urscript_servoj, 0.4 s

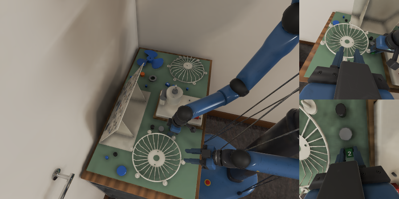R joints -41 11 81 -8 -83 41, 447 61 837, 21 0 -98, 0 -100 0, 28. L joints 1 -46 127 0 -20 1, 345 220 952, 87 1 -49, 2 -100 0, 34. Torso joints 766. Base. Camera 449 524 1806, 15 -55 -82, -97 -26 0
servoj([-0.7113, 0.1912, 1.4156, -0.1376, -1.4492, 0.7140]) # right
rq_move(180) # right
servoj([0.0139, -0.8052, 2.2083, -0.0070, -0.3501, 0.0122]) # left
rq_move(162) # left
set_torso([0.766])
set_base([0.000, 0.000, 0.0000])

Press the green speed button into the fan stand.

servoj([-0.7113, 0.1883, 1.4353, -0.1372, -1.4649, 0.7119]) # right
rq_move(255) # right
set_base([0.000, 0.000, 0.0002])
